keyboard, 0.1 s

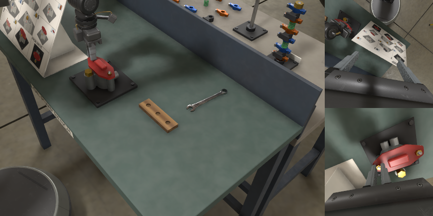R -230 707 940, 0 100 0, 52 0 -86, 12. L -438 356 1086, 0 100 0, -86 0 50, 110. Base. Camera 803, 2 72 70, 100 -2 0

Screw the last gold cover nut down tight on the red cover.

R> s1 e12 x12
